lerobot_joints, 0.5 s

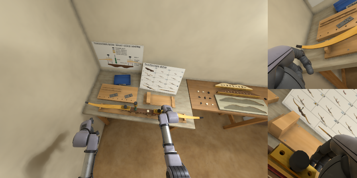R joints 7 -2 76 -9 -47 11, 522 -266 98, 0 0 -100, 99 -13 0, 33, tips 15 23 124, 23 71 125, 5 71 125, -12 43 56, -28 40 51. L joints -18 3 111 -14 -60 27, 378 323 164, 0 0 -100, -92 -38 0, 29, tips 15 -16 108, 24 -76 110, 5 -44 74, -11 -40 66, -27 -37 59. Torso joints 719. Base. Head 0 58. Camera 229 0 968, 53 0 -85, 0 -100 0
{"right_j1.pos": 7.1, "right_j2.pos": -2.2, "right_j3.pos": 76.0, "right_j4.pos": -8.7, "right_j5.pos": -46.7, "right_j6.pos": 10.8, "right_grip.pos": 34, "right_thumb_x.pos": 15.0, "right_thumb_y.pos": 22.9, "right_thumb_z.pos": 124.3, "right_index_x.pos": 22.6, "right_index_y.pos": 70.6, "right_index_z.pos": 125.3, "right_middle_x.pos": 5.0, "right_middle_y.pos": 70.5, "right_middle_z.pos": 125.5, "right_ring_x.pos": -11.8, "right_ring_y.pos": 43.2, "right_ring_z.pos": 56.2, "right_little_x.pos": -27.8, "right_little_y.pos": 40.4, "right_little_z.pos": 50.7, "left_j1.pos": -17.5, "left_j2.pos": 2.8, "left_j3.pos": 110.8, "left_j4.pos": -13.6, "left_j5.pos": -59.6, "left_j6.pos": 27.5, "left_grip.pos": 30, "left_thumb_x.pos": 15.3, "left_thumb_y.pos": -16.2, "left_thumb_z.pos": 108.4, "left_index_x.pos": 23.6, "left_index_y.pos": -76.1, "left_index_z.pos": 109.8, "left_middle_x.pos": 5.0, "left_middle_y.pos": -43.5, "left_middle_z.pos": 74.4, "left_ring_x.pos": -11.3, "left_ring_y.pos": -40.0, "left_ring_z.pos": 65.6, "left_little_x.pos": -27.0, "left_little_y.pos": -37.3, "left_little_z.pos": 59.2, "t1.pos": 718.7, "forward.pos": 0.0, "left.pos": 0.0, "turn_left.pos": 0.0, "pan.pos": 0.0, "tilt.pos": 57.9}

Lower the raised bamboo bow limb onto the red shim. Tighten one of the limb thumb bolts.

{"right_j1.pos": 7.1, "right_j2.pos": -2.1, "right_j3.pos": 75.9, "right_j4.pos": -8.6, "right_j5.pos": -46.6, "right_j6.pos": 10.8, "right_grip.pos": 18, "right_thumb_x.pos": 17.0, "right_thumb_y.pos": 41.4, "right_thumb_z.pos": 119.3, "right_index_x.pos": 22.6, "right_index_y.pos": 61.1, "right_index_z.pos": 123.5, "right_middle_x.pos": 4.0, "right_middle_y.pos": 60.9, "right_middle_z.pos": 122.4, "right_ring_x.pos": -11.7, "right_ring_y.pos": 43.2, "right_ring_z.pos": 56.1, "right_little_x.pos": -27.8, "right_little_y.pos": 40.4, "right_little_z.pos": 50.6, "left_j1.pos": -17.5, "left_j2.pos": 2.8, "left_j3.pos": 110.8, "left_j4.pos": -13.6, "left_j5.pos": -59.6, "left_j6.pos": 27.5, "left_grip.pos": 30, "left_thumb_x.pos": 15.4, "left_thumb_y.pos": -16.1, "left_thumb_z.pos": 108.4, "left_index_x.pos": 23.5, "left_index_y.pos": -76.2, "left_index_z.pos": 109.8, "left_middle_x.pos": 5.0, "left_middle_y.pos": -43.5, "left_middle_z.pos": 74.5, "left_ring_x.pos": -11.5, "left_ring_y.pos": -40.2, "left_ring_z.pos": 65.2, "left_little_x.pos": -27.2, "left_little_y.pos": -37.3, "left_little_z.pos": 59.3, "t1.pos": 718.8, "forward.pos": -0.1, "left.pos": 0.0, "turn_left.pos": 0.0, "pan.pos": 0.0, "tilt.pos": 57.9}
